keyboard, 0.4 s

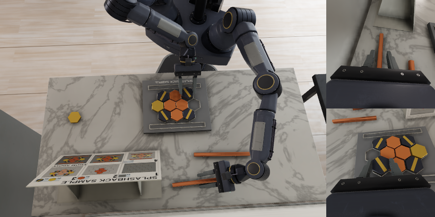R 117 1026 497, 4 67 -74, -100 0 -5, 49. L 161 1037 110, -78 62 -9, -12 0 99, 33. Base. Camera 1091, 1 93 37, 100 -1 0

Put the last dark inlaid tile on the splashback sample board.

R> d1 f6 w1 x10
